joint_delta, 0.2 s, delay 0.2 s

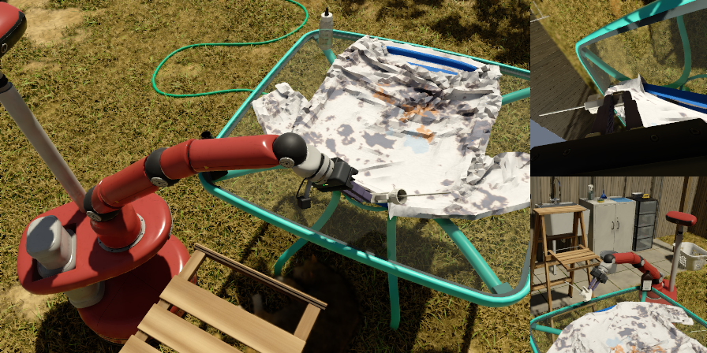R joints 33 44 9 32 -4 53 110, 744 -391 840, 69 -34 -64, -36 61 -71, 16. Torso joints 185. Camera 413 -899 1633, 13 63 -77, 96 -28 -7

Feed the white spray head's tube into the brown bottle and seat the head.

R499504500492500504501484
